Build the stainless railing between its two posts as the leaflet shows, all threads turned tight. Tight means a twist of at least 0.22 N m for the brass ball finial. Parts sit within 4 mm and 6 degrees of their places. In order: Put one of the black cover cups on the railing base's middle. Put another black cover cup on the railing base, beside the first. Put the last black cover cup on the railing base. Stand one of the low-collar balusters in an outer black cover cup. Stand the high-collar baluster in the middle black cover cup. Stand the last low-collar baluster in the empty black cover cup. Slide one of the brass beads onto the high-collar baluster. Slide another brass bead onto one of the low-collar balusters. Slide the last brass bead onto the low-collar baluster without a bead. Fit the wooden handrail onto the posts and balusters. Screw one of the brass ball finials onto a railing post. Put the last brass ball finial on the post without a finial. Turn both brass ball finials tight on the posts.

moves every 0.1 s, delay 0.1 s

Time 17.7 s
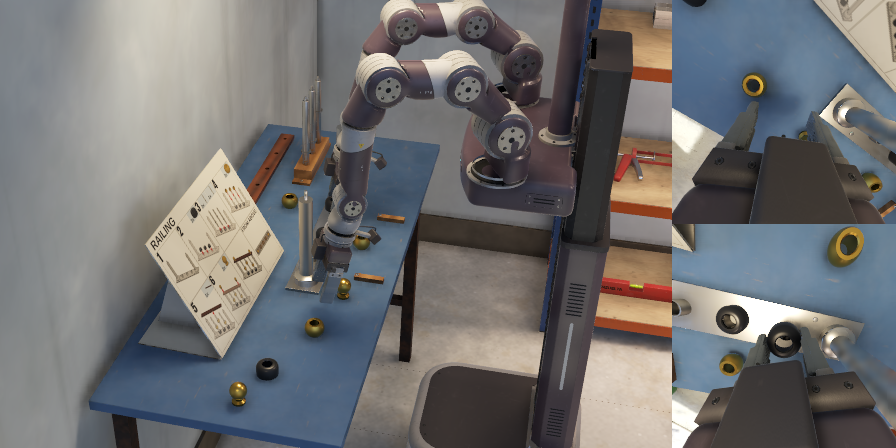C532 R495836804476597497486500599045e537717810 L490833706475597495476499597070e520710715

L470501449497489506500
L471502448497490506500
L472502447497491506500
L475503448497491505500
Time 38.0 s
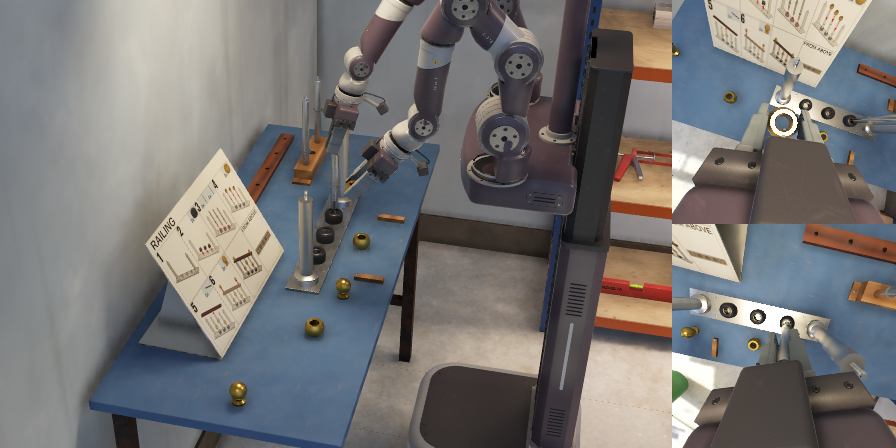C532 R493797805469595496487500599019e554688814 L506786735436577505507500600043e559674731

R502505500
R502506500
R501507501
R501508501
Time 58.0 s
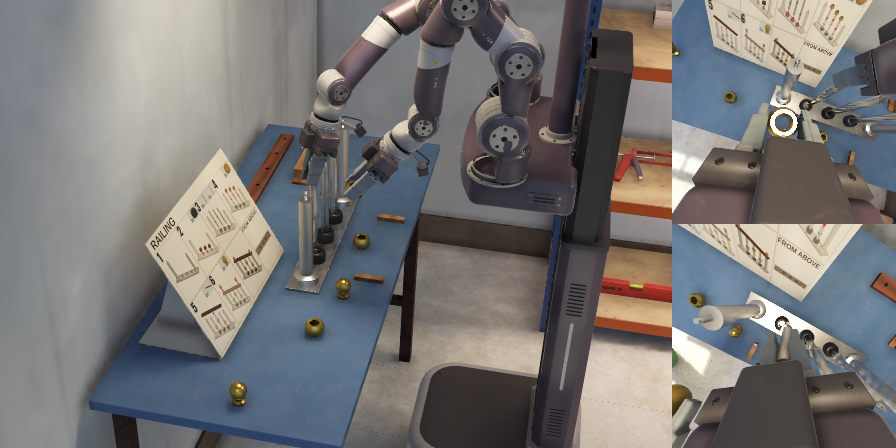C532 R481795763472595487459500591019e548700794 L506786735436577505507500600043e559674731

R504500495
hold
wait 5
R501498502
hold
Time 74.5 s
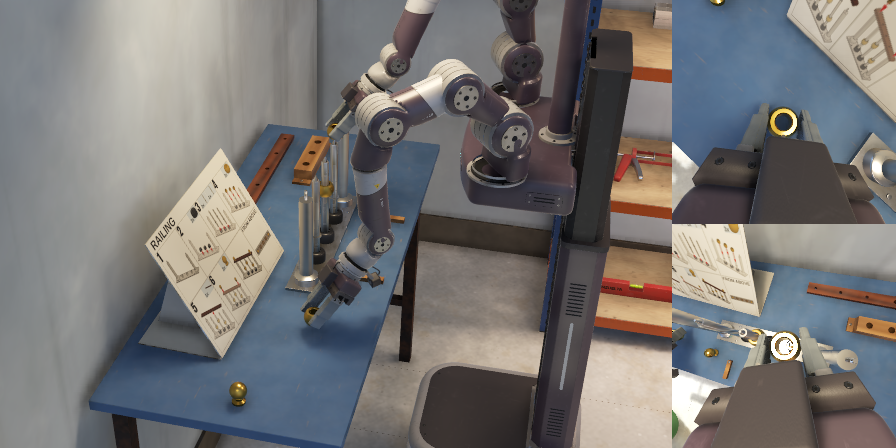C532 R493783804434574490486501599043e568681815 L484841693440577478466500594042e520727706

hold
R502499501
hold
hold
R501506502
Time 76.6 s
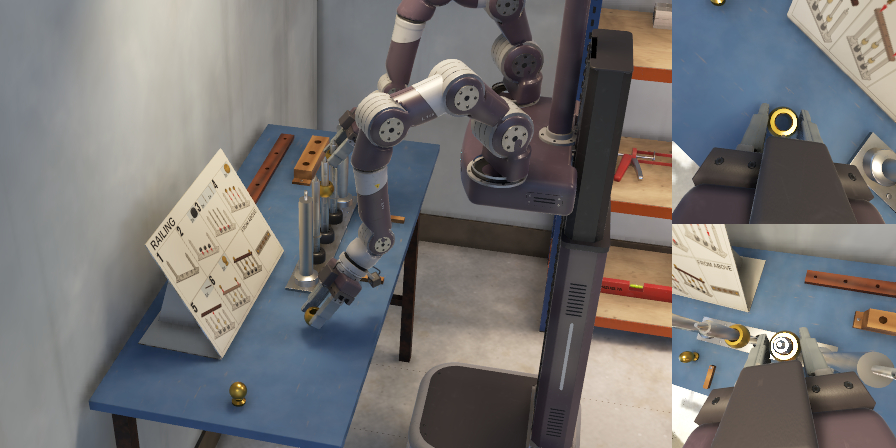C532 R492805805434574491487500599043e555695813 L484841693440577478466500594042e520727706

R503542501
R503536501
R503528500
R502520500
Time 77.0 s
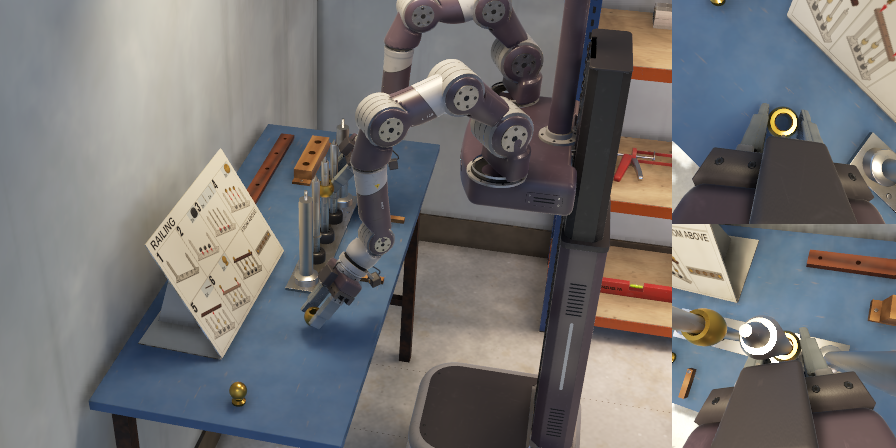C532 R492822805434574491487500599043e546710812 L484841693440577478466500594042e520727706

R502514501
R502507501
hold
hold
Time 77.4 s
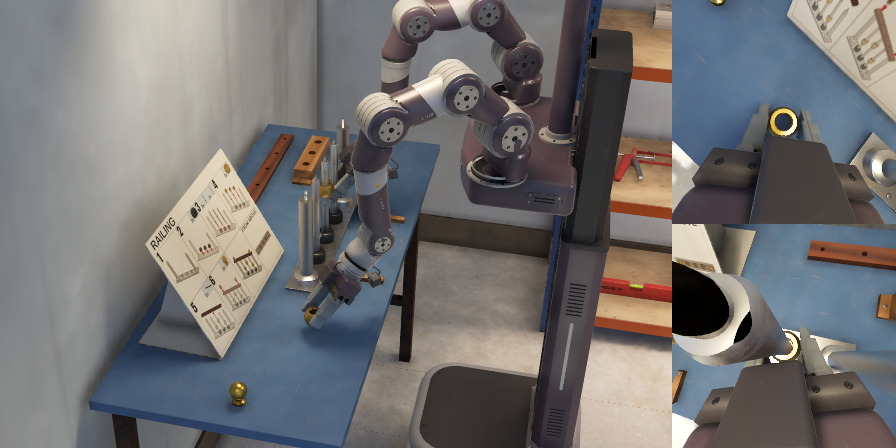C532 R492827805433574491487500599044e543716812 L484841693440577478466500594042e520727706

R502501501500500499517
hold
hold
R501499500
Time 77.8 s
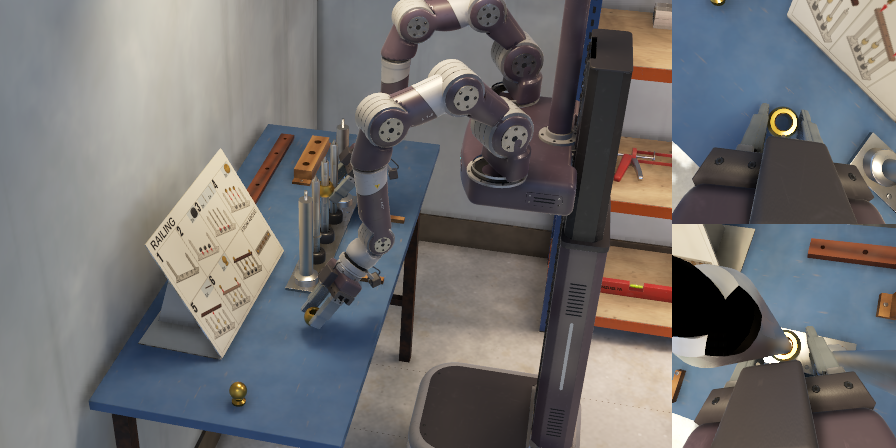C532 R492827805434574491487500599061e543716812 L484841693440577478466500594042e520727706

R504498501
R517495503
R533492508501499500500
R544489515504497499500
R548489524507496497500
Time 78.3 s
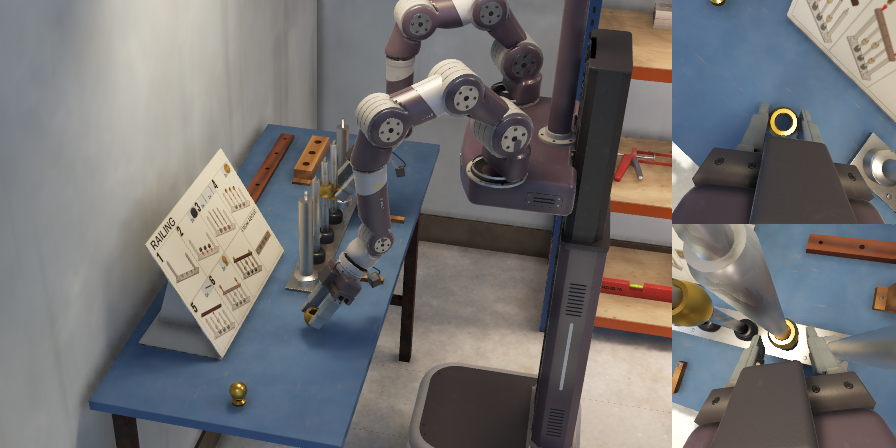C532 R499826806434575491486500599061e545714812 L484841693440577478466500594042e520727706

R542491533511494495500
R534493540514493493500
R524494545516493491500
R517495547515493490500
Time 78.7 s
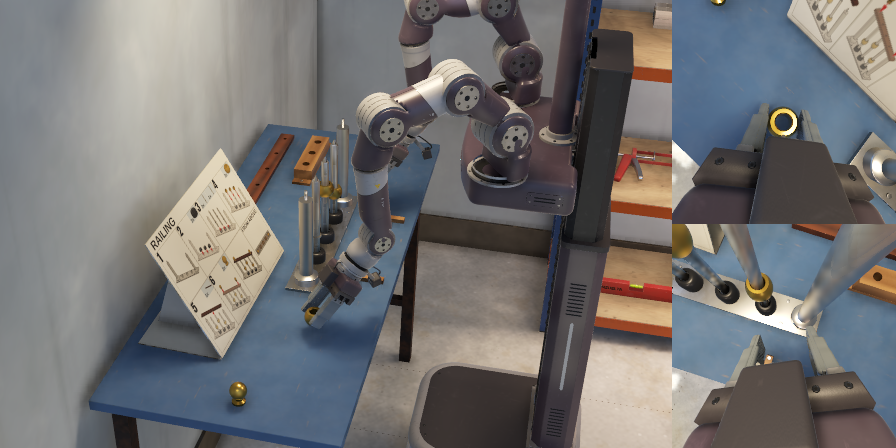C532 R516822818439579497478486597061e550707820 L484841693440577478466500594042e520727706

R510496549514492489500
R505497549513491488500
R499498549511490488500
R495499548510489488500
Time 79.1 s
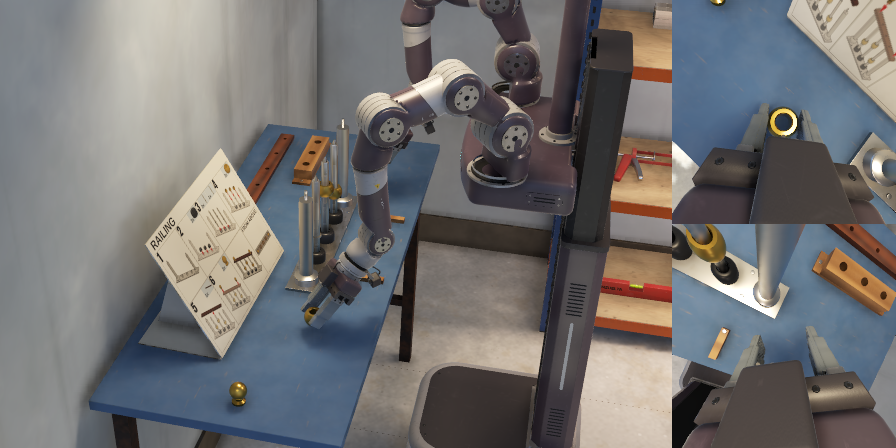C532 R521821839452587509464471589061e553702833 L484841693440577478466500594042e520727706

R491500547508488488500
R488501546506488488500
R486502548503492488500
R485503549501496489500
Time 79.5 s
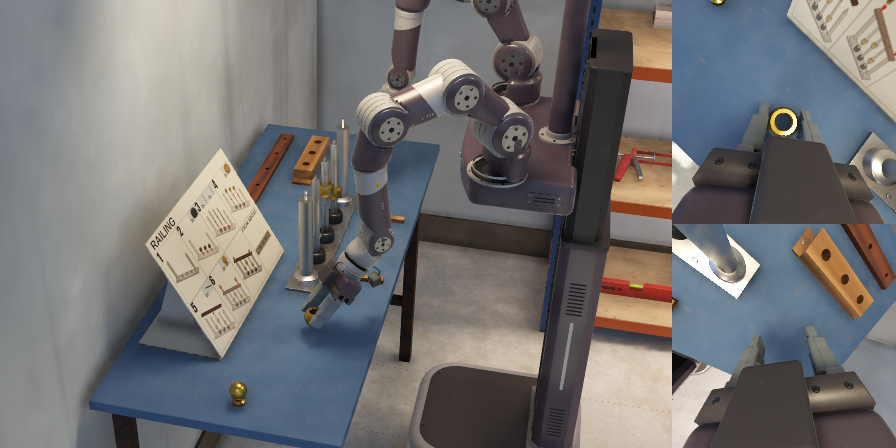C532 R518821859466593513444469577061e554701844 L484841693440577478466500594042e520727706

R485504549499497490500
R488505546498497491500
R492504536498496493500
R496503523500494495500
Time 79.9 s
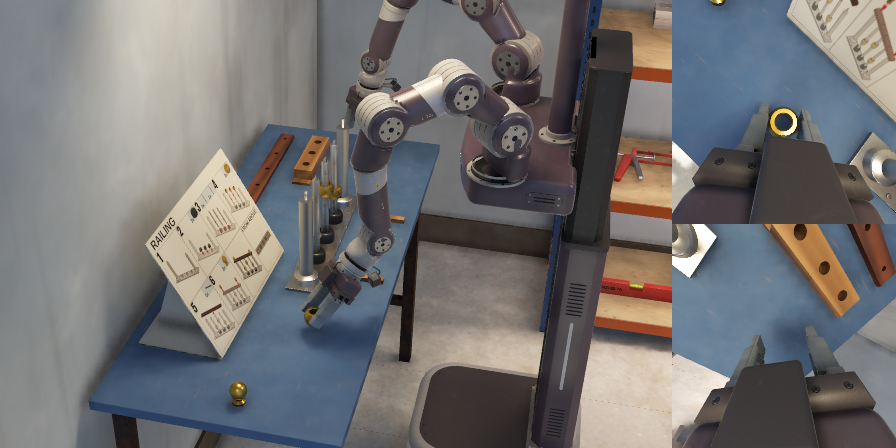C532 R512823879481597511436479574061e551706855 L484841693440577478466500594042e520727706

R499501511
hold
R501499501500500500500
R501499500
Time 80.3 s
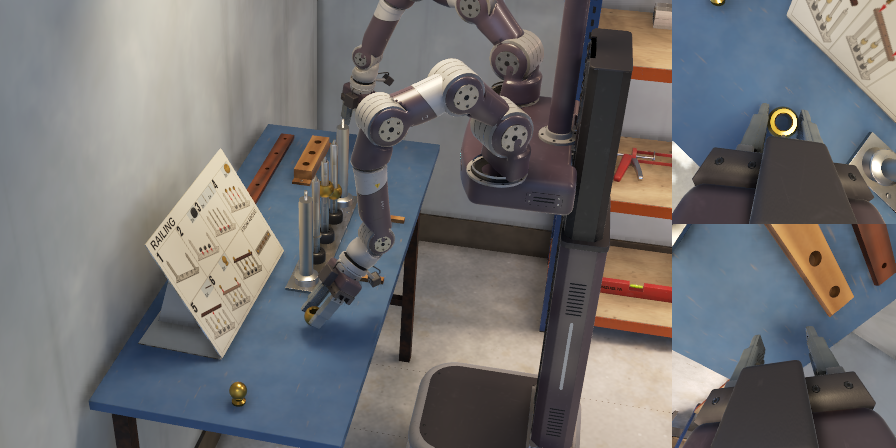C532 R511824885485598510431482570061e551709859 L484840693440577478466500594042e520727706

hold
hold
hold
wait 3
B503502505
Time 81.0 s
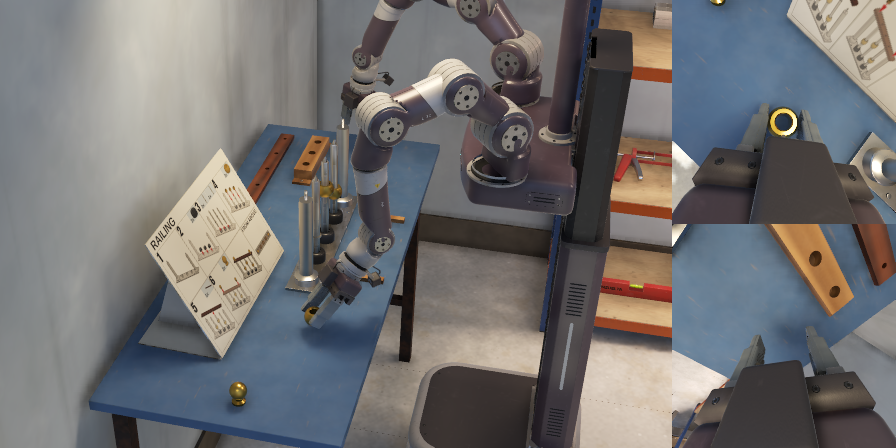C532 R511824885485598510431482570061e551709859 L484840693440577478466500594042e520727706

B513508518
B527516536
B538523551
B543527559
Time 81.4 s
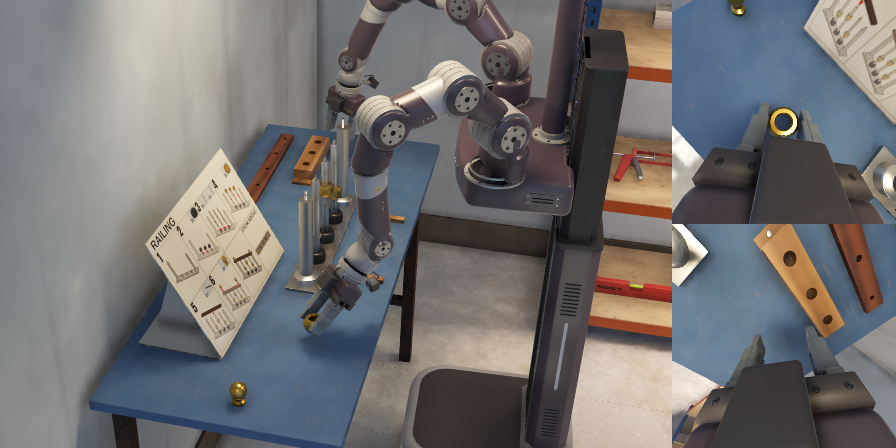C532 R496824876483598508427482565061e540709854 L483839682441577473459500591042e518727700

R497500497 B543527558
B536523549
B525515534
B511506515
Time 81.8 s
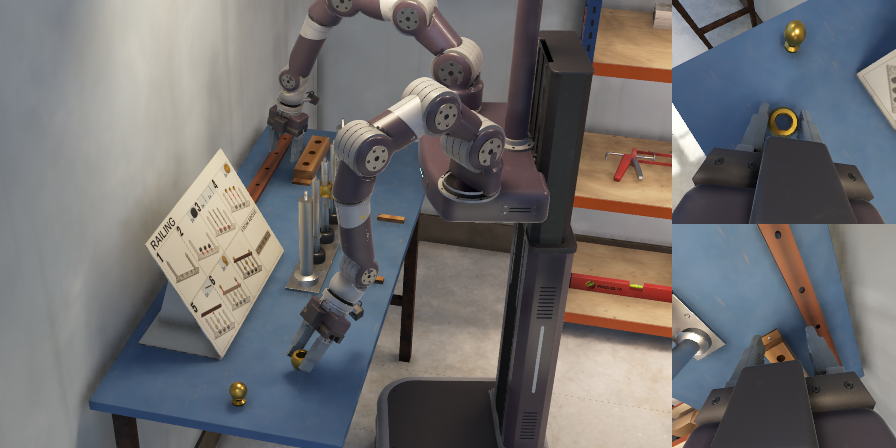C532 R460825848484598507417483553061e508709834 L478841655447578465445500584042e512727679

hold
hold
hold
hold
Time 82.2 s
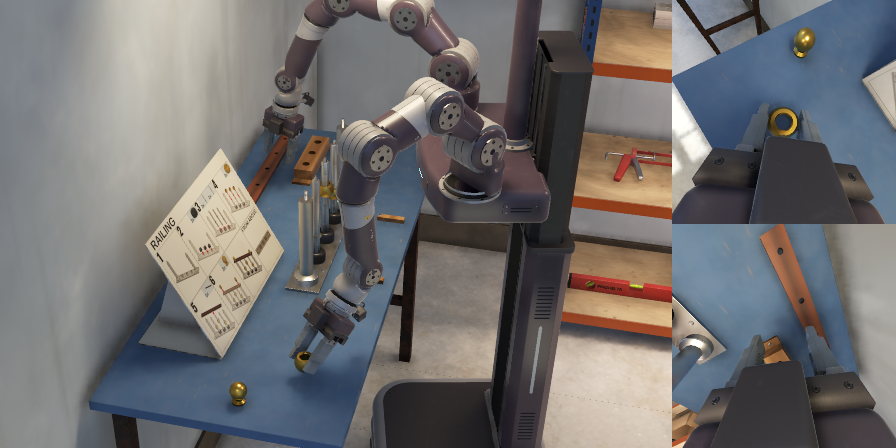C532 R459824847483598506416482552061e504709831 L480840655447577464444500583042e511727675

hold
hold
hold
hold
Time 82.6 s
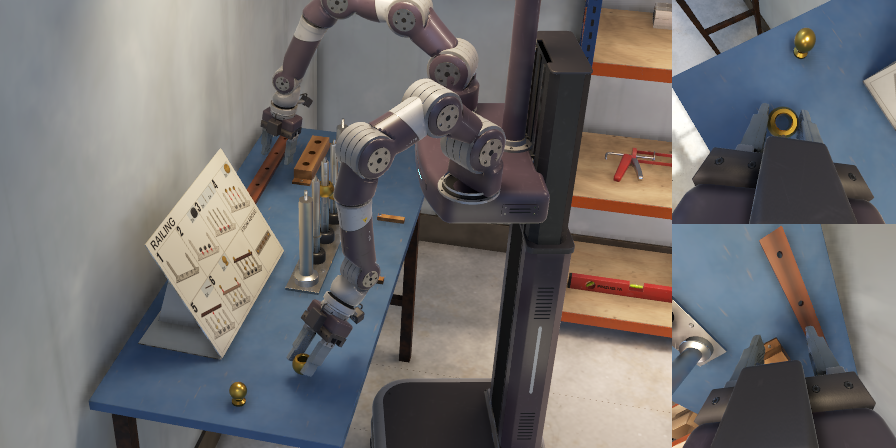C532 R458824847483598506416482552061e504709830 L479841654447577464444500583042e511727675

R497497512500496498500 L501490514500503500500
R492496524500492496500 L500481528500507500500
R488495534499489494500 L501474539500509500500
R488496538499487494500 L503471545500511500500
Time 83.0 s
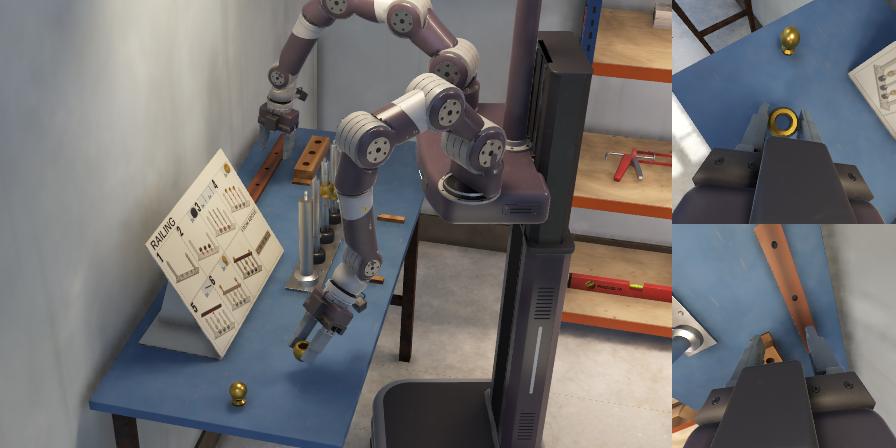C532 R456823853487599505412486545061e503711833 L479835661445577468449500586042e511723679

R488498536499488495500 L504470547500512500500
R490499531499489495500 L506470547500512500500
R492500524499491496500 L508470546500513500500
R495500517499494498500 L509470547500514501500
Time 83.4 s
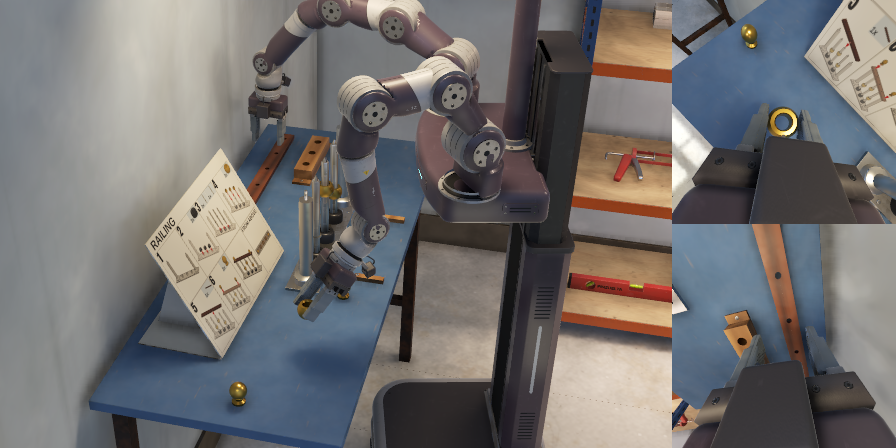C532 R452823868495600502405495530061e501719841 L482823681441577476464501593042e511711691

R498500508500497500500 L509471547501514501500
L510471547501515500500
L510470546501516500500
R501498499500500500500 L510470547500517500500
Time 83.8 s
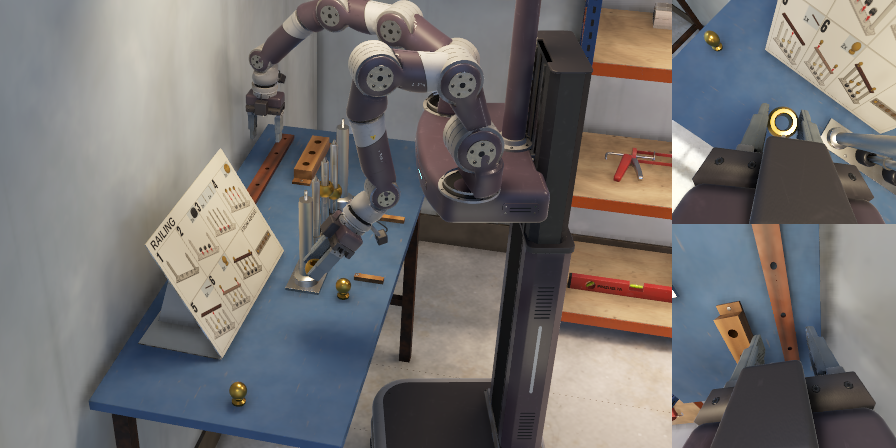C532 R451823872496600501403496526061e501723844 L486811700437577489484501599042e516699704

L509470548500518500500
L508470549501518500500
L506469548501518500500
R501499499 L505469549501518500500e537472517
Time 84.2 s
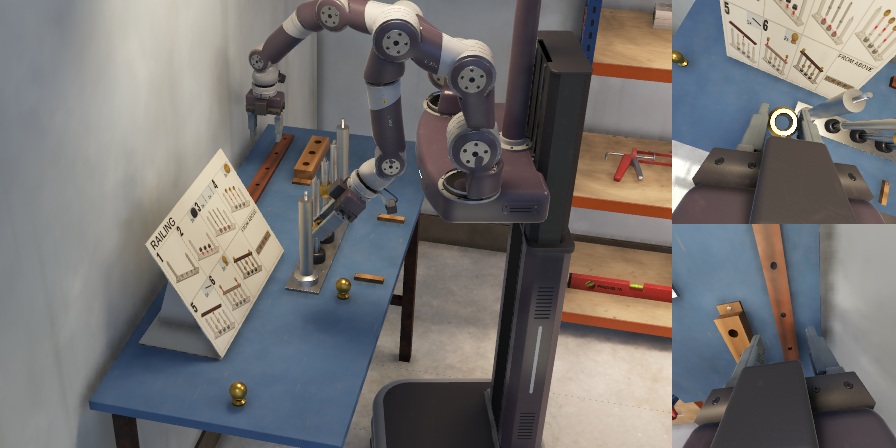C532 R451823872497600501403496526061e501723844 L489798720437577504508501600042e526686716

L504471550501519500500e536478513
L502474551500519500500
L497480552500518500500
L494488552501516500500
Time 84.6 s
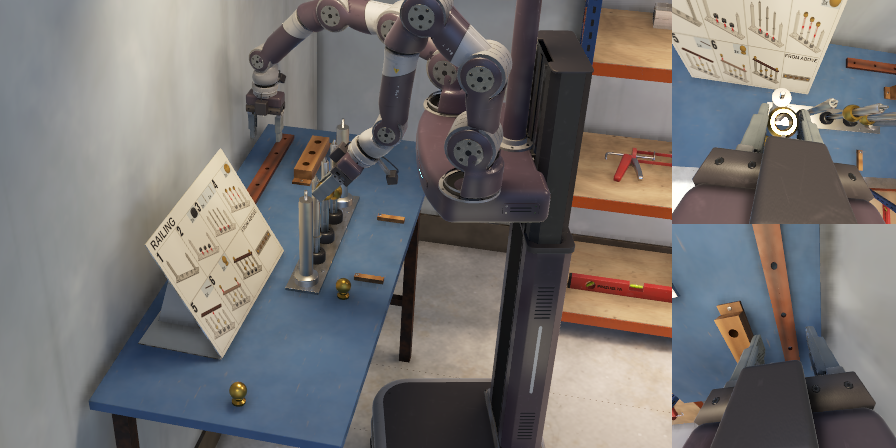C532 R451823872497600501403496526061e501723844 L490787741440577520533502594042e541676723

L491494547501514500500
L491499539501511500500
L493500528501507500500
L496500518501505500500
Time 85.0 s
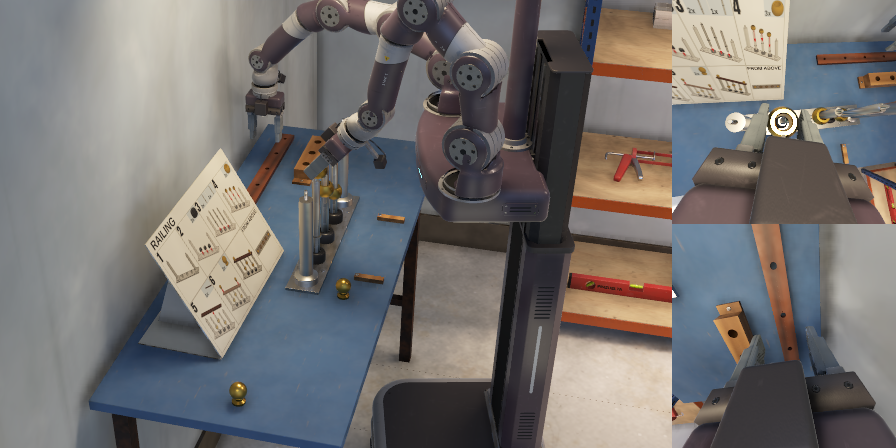C532 R451823872497600501403496526061e501723844 L486786759445577530549501587042e540676729

L498500509
hold
hold
hold
hold
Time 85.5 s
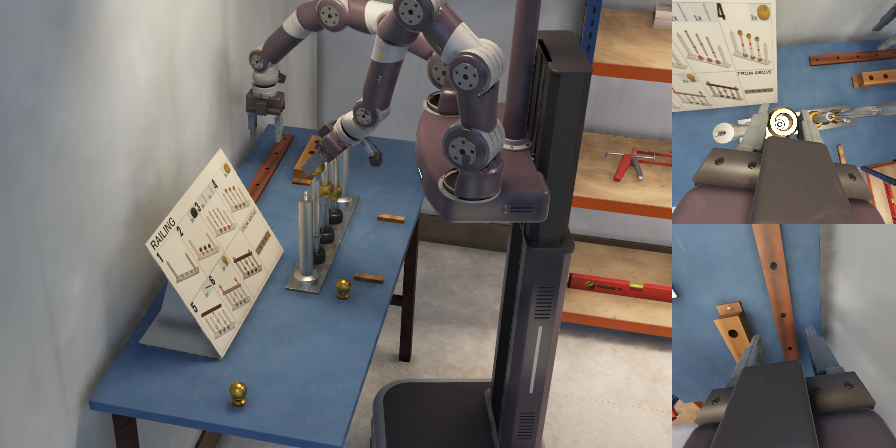C532 R451823872497600501403496526061e501723844 L485786763446577533552500585042e539677731

hold
hold
R501498498 L502499497
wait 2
L501499499
hold
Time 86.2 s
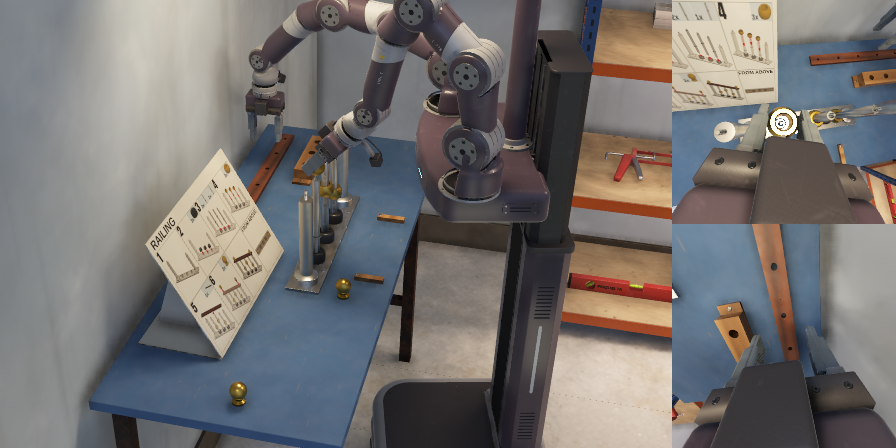C532 R451823871497600501403496526061e501723844 L485786762446577533552500585042e539677730

L501500499
L501506499
L502512499500499501500
L501511499
L501507498
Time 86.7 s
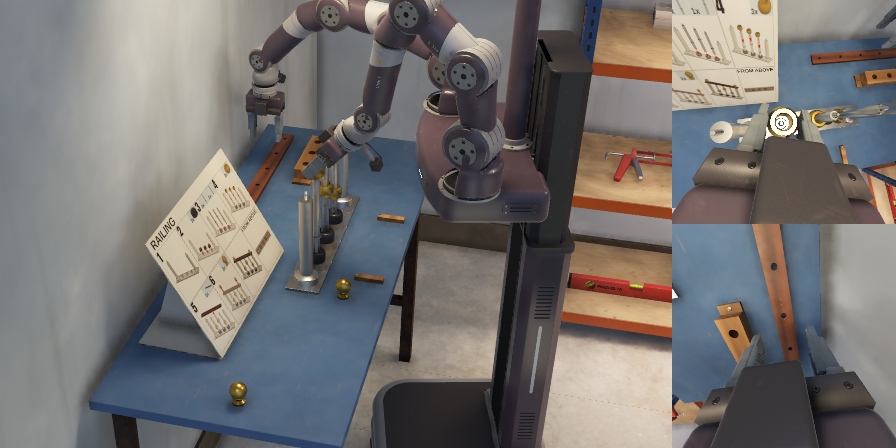C532 R451823871497600501403496526061e501723844 L485790762445577532551501586042e537679732

L501505498
L502505499
L502506499
L501506499
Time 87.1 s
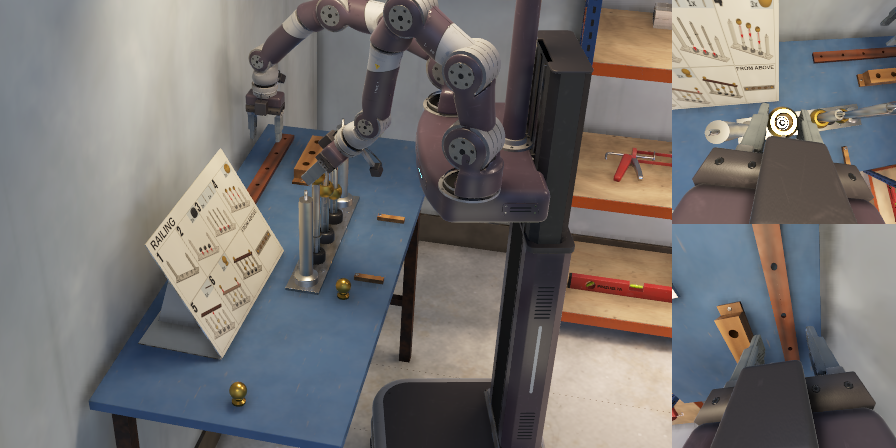C532 R451823871497600501403496526061e501723844 L485793762445577532551501586042e534681733

L501504499
hold
hold
hold
R501513499 L501513499
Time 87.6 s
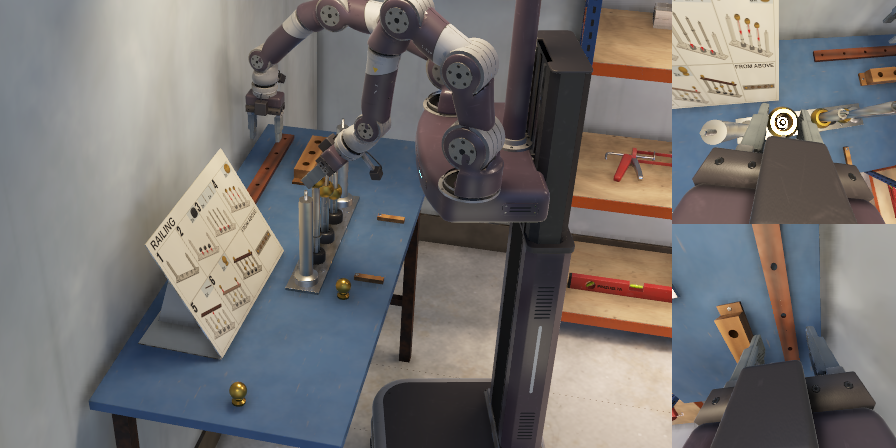C532 R451823871497600501403496526061e501723844 L485794762445577532551501586042e533683734

R501529500 L501528499
R500540500 L500539499
R500541500 L500544499
R501536499 L502545498
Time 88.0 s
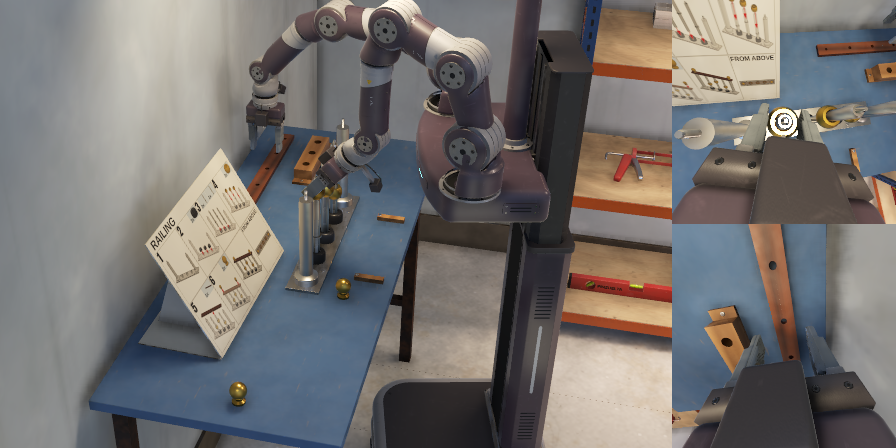C532 R451833872497600501403497526061e499732845 L485804762445577532551501586042e525692739

R501528499 L503542498
R501520499 L503535498
R501514499 L502528498
R501507499 L502520499
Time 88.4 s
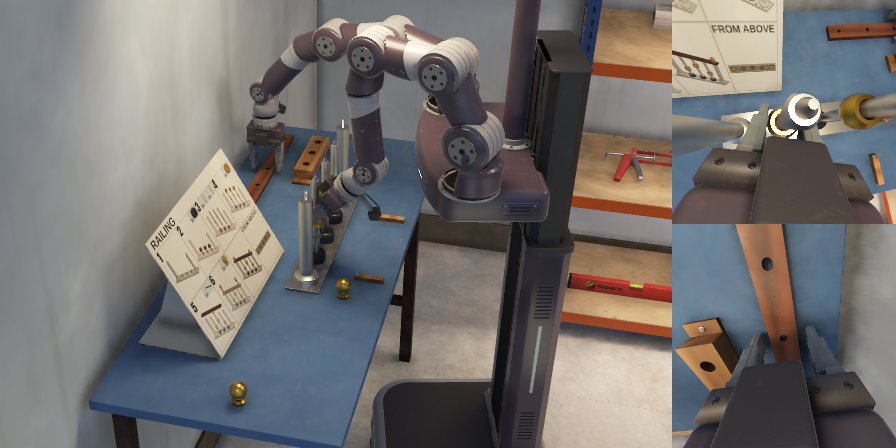C532 R450847872497600501403497526061e498744845 L485822762445577532551501586042e516709744

L502513499
L502506499
hold
L501501499
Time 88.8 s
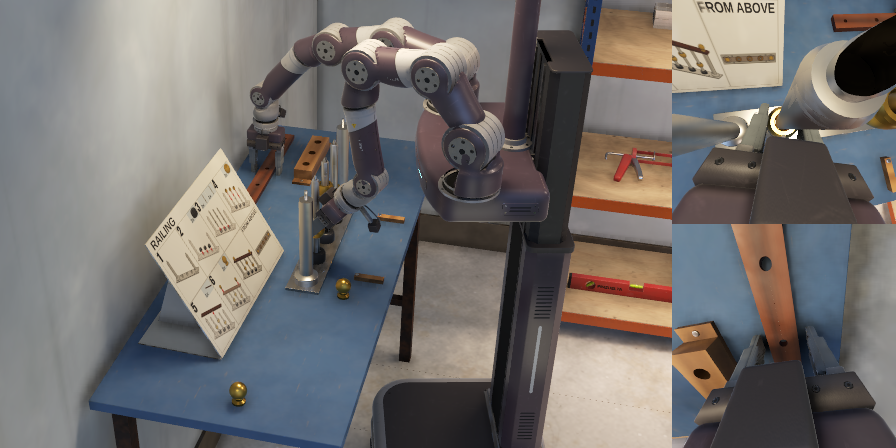C532 R450849872497600501403496526061e498746845 L485828762445577532551501586042e514715746

hold
R501499499
hold
R501498499500500500460 L501501499500500500524
R501498499500500500460
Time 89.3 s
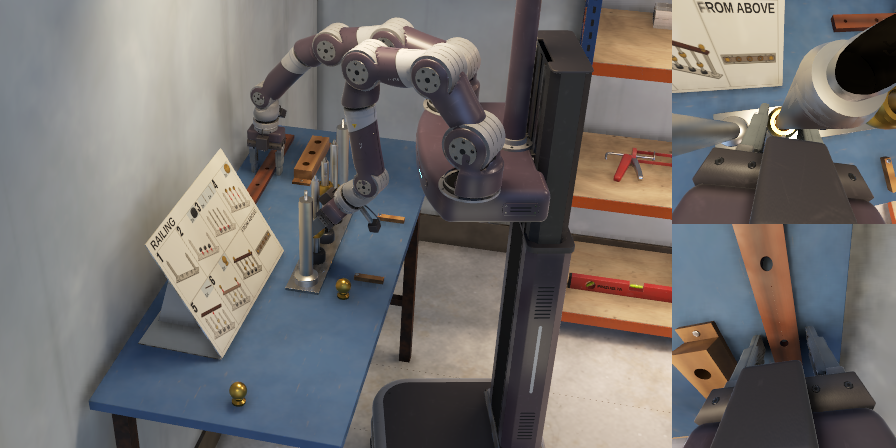C532 R451849872497600501403496526061e498746845 L485828762445577532551501586042e514715746

R501499499500500500460 L501501499
R501499499500500500490
R501496498500500500490 L503497498
R503484495500500500490 L510486494
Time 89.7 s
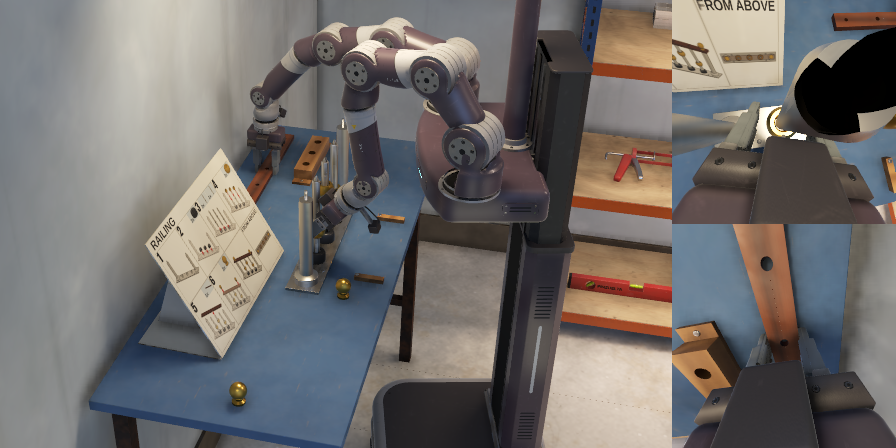C532 R451849872497600501403496526040e498746845 L485829762445577532551501586066e514716746

R506470489 L518473489
R510460479 L523461485500500499500
R515459469 L522453484
R518461464 L513448486499499498500
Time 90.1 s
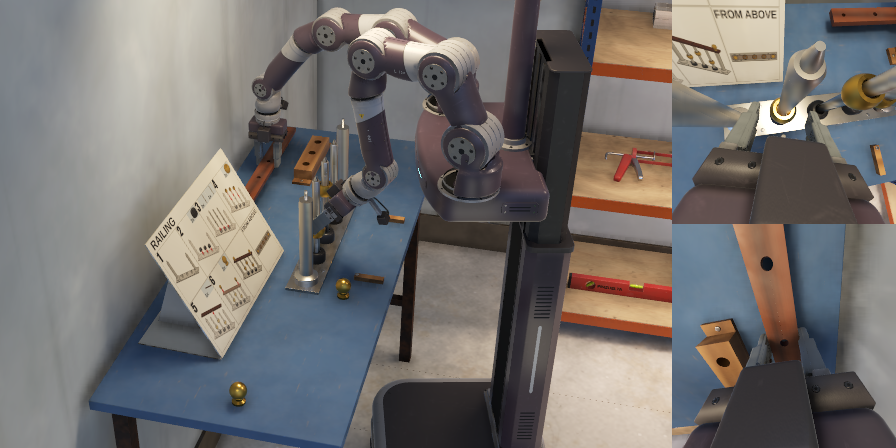C532 R452839867496600501403496526040e499733843 L491819759445577532551501586066e519706743

R519465462500500499500 L504446489498497497500
R519467460 L498445489498496496500
R519467460 L494447486498495495500
R519466460 L487456475497491494500
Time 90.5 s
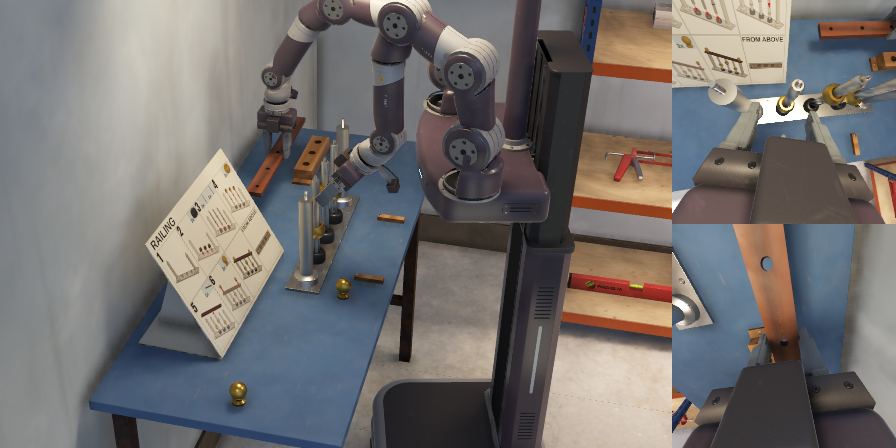C532 R460825851496600502403496526040e502713834 L494797754447580529549500587066e534682732

R519466460 L483467464497486493500
R519467459 L486478455497484493500
R519467460 L491485450497483492500
R519468460 L499489447498482492500
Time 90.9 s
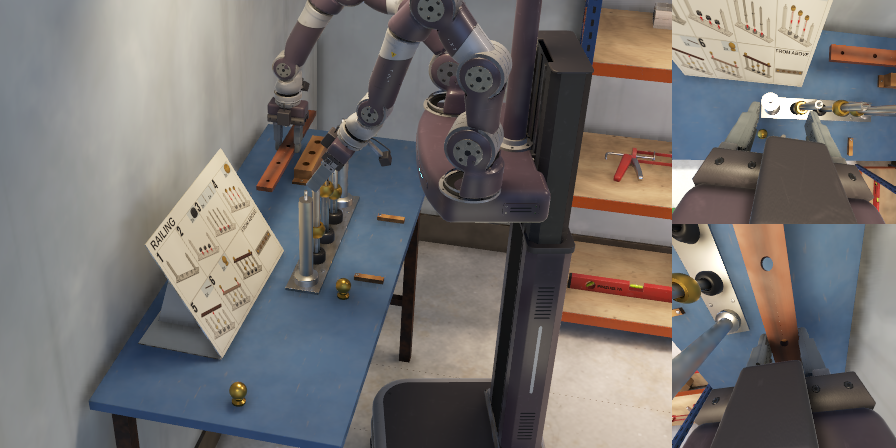C532 R467811834496600501403496526040e509698823 L488783740451585517533500594066e546671721

R519467460 L504489446498482492500
R519467460 L507490445498482492500
R519467460 L508490445499482492500
R519468460 L506491447500482493500
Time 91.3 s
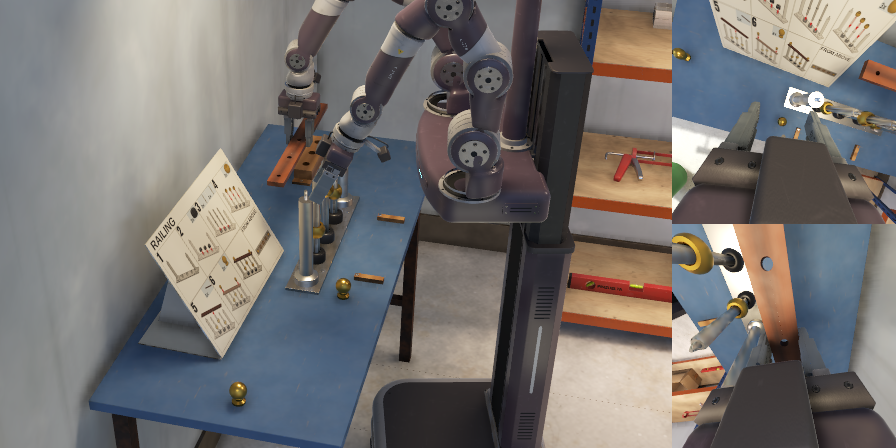C532 R474798817496600501403496526040e519685812 L489779720459591503508500600066e551668715

R519469460 L504492452500483493500
R519471459 L502493462500487494500
R519475459 L500494473499491496500
R518485462 L500497485499495498500
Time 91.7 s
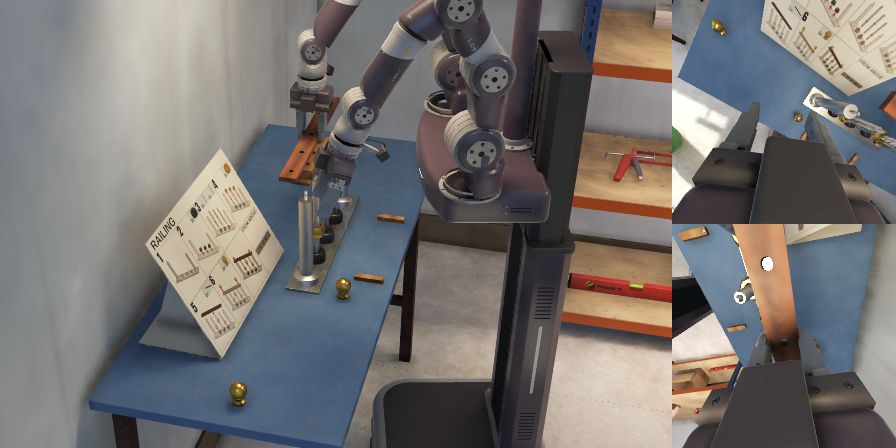C532 R482785799495600500404496526040e531676804 L490775702468595496486499599066e552667711

R516495468
R512501476 L501499499
R508503484
R504502492
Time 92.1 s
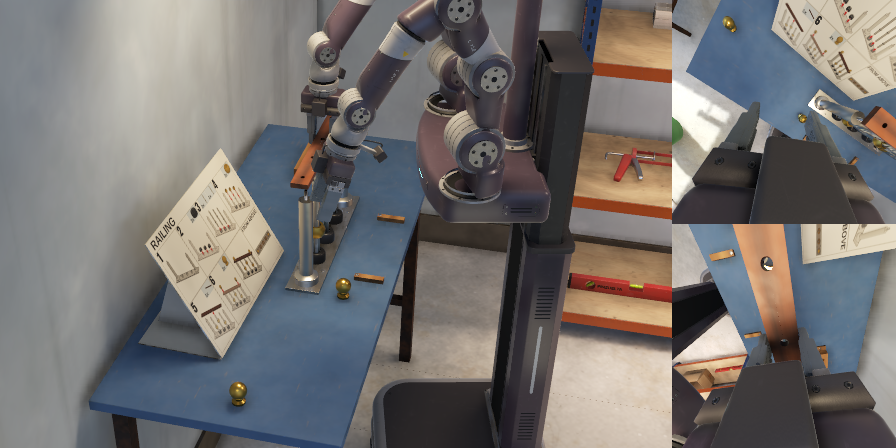C532 R488782785496600499403496526040e536674799 L490775698470595494482500598066e551667710

R502500497499500500500
hold
hold
hold
